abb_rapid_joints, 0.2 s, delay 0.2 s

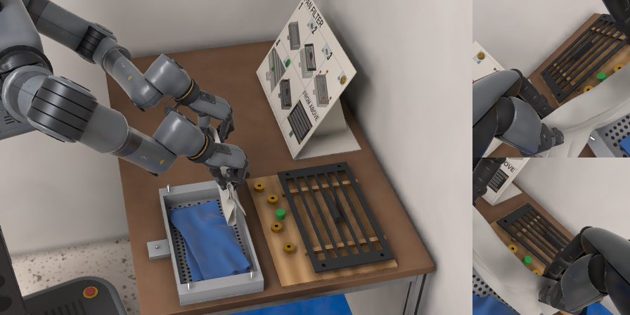R joints 3 121 -45 139 12 -29 107, 439 -351 179, 5 0 -100, 99 -13 5, 1, tips 16 34 124, 24 52 125, 6 52 124, -14 43 56. L joints 50 4 -68 96 12 -88 66, 478 -197 174, 3 1 -100, -94 34 -3, 1, tips 16 -35 124, 24 -52 125, 6 -52 125, -13 -48 121. Torso joints 757. Base. Camera -52 -1447 1307, 32 68 -66, 90 -43 -1
T_ROB_R: MoveAbsJ [3.2,121.2,-45.1,138.7,11.7,-29.3,107.3], vmax, fine, tool0;
T_ROB_R: g_MoveTo 1.5;
T_ROB_R: Set_thumb [16.1,34.0,124.2];
T_ROB_R: Set_index [23.9,51.9,125.2];
T_ROB_R: Set_middle [5.6,52.0,124.2];
T_ROB_R: Set_ring [-13.6,42.7,56.1];
T_ROB_L: MoveAbsJ [50.0,3.9,-67.6,95.7,12.1,-88.1,66.2], vmax, fine, tool0;
T_ROB_L: g_MoveTo 0.9;
T_ROB_L: Set_thumb [16.1,-34.7,124.1];
T_ROB_L: Set_index [23.9,-51.8,125.4];
T_ROB_L: Set_middle [5.6,-52.5,125.1];
T_ROB_L: Set_ring [-12.6,-47.6,121.2];
Set_torso [756.8];
Set_base [0.0,0.0,0.0];

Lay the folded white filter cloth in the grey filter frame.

T_ROB_R: MoveAbsJ [16.0,122.9,-66.6,126.5,-11.5,-13.6,123.9], vmax, fine, tool0;
T_ROB_R: g_MoveTo 0.0;
T_ROB_R: Set_thumb [18.2,53.8,117.5];
T_ROB_R: Set_index [22.9,41.7,121.3];
T_ROB_R: Set_middle [5.6,45.6,120.7];
T_ROB_R: Set_ring [-13.4,42.6,56.4];
T_ROB_L: MoveAbsJ [62.9,-5.0,-76.9,80.2,19.6,-80.9,78.0], vmax, fine, tool0;
T_ROB_L: g_MoveTo 0.0;
T_ROB_L: Set_thumb [18.7,-54.3,117.5];
T_ROB_L: Set_index [22.9,-39.7,121.2];
T_ROB_L: Set_middle [5.6,-47.1,122.5];
T_ROB_L: Set_ring [-13.1,-48.1,121.0];
